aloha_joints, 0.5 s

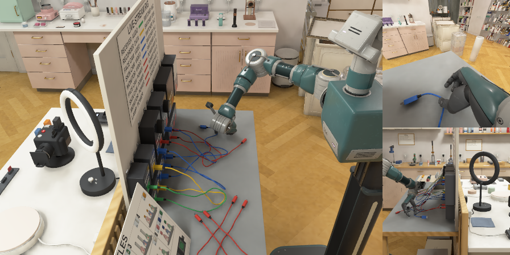R joints 86 56 -121 103 -117 105 32, 430 -406 20, 31 -47 -82, -83 -56 1, 17, tips 15 25 124, 15 69 125, 7 44 74, -10 41 63, -21 39 59. Torso joints 732. Base. Camera 576 896 972, 0 -81 -58, -100 3 -3
[1.500, 0.978, -2.107, 1.801, -2.039, 1.828, 0.551, 0.18, 0.015, 0.025, 0.124, 0.015, 0.069, 0.125, 0.007, 0.044, 0.074, -0.010, 0.041, 0.063, -0.021, 0.039, 0.059, 0.732, 0.000, 0.000, 0.000]

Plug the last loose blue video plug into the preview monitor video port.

[1.632, 1.046, -2.162, 1.910, -2.154, 1.829, 0.385, 0.17, 0.015, 0.025, 0.124, 0.015, 0.069, 0.125, 0.006, 0.044, 0.074, -0.010, 0.040, 0.066, -0.021, 0.039, 0.059, 0.732, 0.000, 0.000, 0.000]
